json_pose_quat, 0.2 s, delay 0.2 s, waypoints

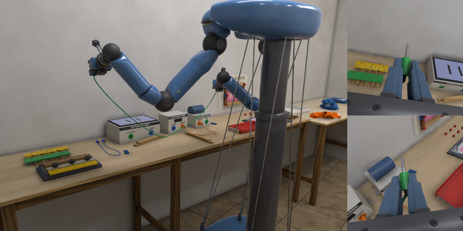R 402 -164 1123, 70 -58 -43, -64 -77 0, 14. L 407 688 1264, 91 0 -42, 0 -100 0, 14. Base. Camera -883 1199 1371, 77 -59 -23, -61 -79 1
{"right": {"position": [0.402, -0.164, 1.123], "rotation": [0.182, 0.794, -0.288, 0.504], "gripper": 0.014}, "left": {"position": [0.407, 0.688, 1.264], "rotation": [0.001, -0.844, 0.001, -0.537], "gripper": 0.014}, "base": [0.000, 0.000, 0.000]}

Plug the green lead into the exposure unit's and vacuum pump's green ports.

{"right": {"gripper": 0.000}, "left": {"rotation": [-0.001, -0.844, 0.004, -0.536], "gripper": 0.000}, "base": [0.031, -0.046, 0.000]}
